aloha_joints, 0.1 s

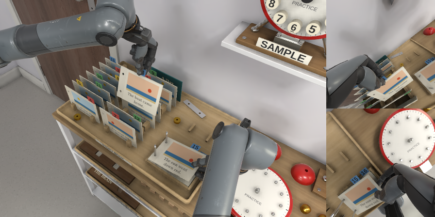R joints 35 34 -23 78 65 -99 97, 591 -193 66, -28 80 -53, 15 -51 -85, 15, tips 17 31 124, 25 63 125, 6 62 125, -13 41 63. L joints 63 36 -45 95 50 -100 63, 629 71 259, -24 -3 -97, -96 -11 25, 0, tips 17 -41 123, 24 -54 124, 6 -54 124, -13 -42 57. Torso joints 638. Base. Camera 252 -340 727, 50 43 -75, 67 -74 2
[1.096, 0.621, -0.788, 1.658, 0.881, -1.741, 1.099, 0.00, 0.017, -0.041, 0.123, 0.024, -0.054, 0.124, 0.006, -0.054, 0.124, -0.013, -0.042, 0.057, 0.614, 0.599, -0.396, 1.365, 1.140, -1.728, 1.691, 0.15, 0.017, 0.031, 0.124, 0.025, 0.063, 0.125, 0.006, 0.062, 0.125, -0.013, 0.041, 0.063, 0.638, 0.000, 0.000, 0.000]

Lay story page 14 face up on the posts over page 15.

[1.200, 0.483, -0.810, 1.432, 0.965, -1.772, 1.071, 0.00, 0.022, -0.073, 0.107, 0.023, -0.038, 0.116, 0.006, -0.038, 0.115, -0.013, -0.043, 0.056, 0.621, 0.633, -0.435, 1.391, 1.115, -1.724, 1.714, 0.17, 0.017, 0.029, 0.124, 0.025, 0.065, 0.125, 0.006, 0.064, 0.125, -0.013, 0.041, 0.066, 0.639, 0.000, 0.000, 0.000]
